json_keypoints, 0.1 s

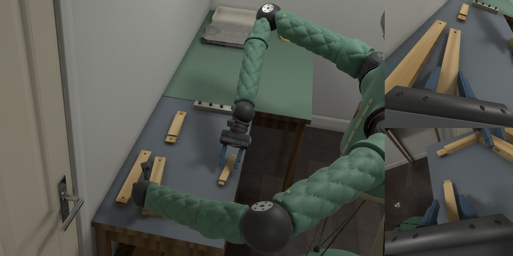R 568 63 43, 7 76 -64, 100 -10 0, 48. L 803 257 19, 12 -80 -59, -99 -15 0, 40. Camera 434 1501 1156, 16 -81 -56, -97 -23 6
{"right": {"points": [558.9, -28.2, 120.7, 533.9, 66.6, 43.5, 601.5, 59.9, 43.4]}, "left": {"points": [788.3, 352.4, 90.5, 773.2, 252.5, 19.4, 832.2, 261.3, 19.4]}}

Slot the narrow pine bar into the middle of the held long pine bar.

{"right": {"points": [560.5, -29.7, 100.4, 535.6, 65.0, 23.3, 603.2, 58.4, 23.2]}, "left": {"points": [788.1, 351.8, 89.3, 778.0, 252.9, 17.8, 827.0, 260.2, 17.9]}}
